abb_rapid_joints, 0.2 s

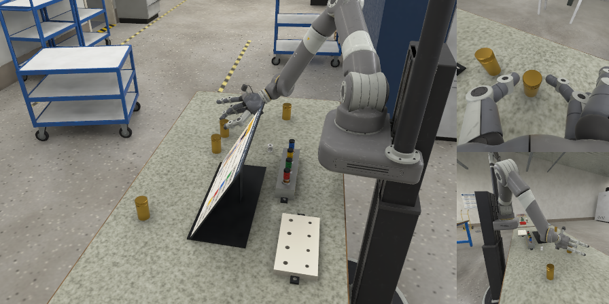R joints 77 58 31 113 62 43 -80, 577 -242 72, 76 43 -49, 50 -86 2, 52, tips 0 -39 176, 30 123 158, 0 36 178, -30 119 162. Torso joints 857. Base. Camera 113 1167 854, 26 -80 -54, -95 -30 -2
MoveAbsJ [76.6,57.6,31.0,112.6,62.2,42.7,-80.0], vmax, fine, tool0;
g_MoveTo 52.1;
Set_thumb [0.0,-38.9,175.5];
Set_index [30.3,123.0,158.3];
Set_middle [0.0,36.5,177.9];
Set_ring [-30.3,118.6,162.3];
Set_torso [857.1];
Set_base [0.0,0.0,0.0];

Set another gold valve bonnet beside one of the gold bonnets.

MoveAbsJ [76.1,52.1,31.5,114.9,62.2,42.9,-76.5], vmax, fine, tool0;
g_MoveTo 52.2;
Set_thumb [0.0,-39.1,175.5];
Set_index [30.3,124.4,157.6];
Set_middle [0.0,36.5,177.8];
Set_ring [-30.3,126.6,155.3];
Set_base [0.1,0.0,0.0];
